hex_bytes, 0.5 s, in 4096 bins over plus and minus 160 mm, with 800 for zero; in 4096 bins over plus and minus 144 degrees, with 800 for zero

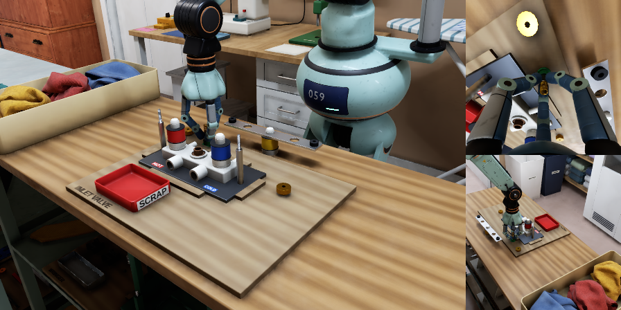R -76 393 858, -1 100 0, 99 1 -12, 7, tips 0 -11 146, 11 6 146, -10 6 147. Base. Camera 436, -2 46 89, 100 4 0

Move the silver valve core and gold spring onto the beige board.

8008008007FB7FC7F9E3C8007668288A185283475C864844800800800
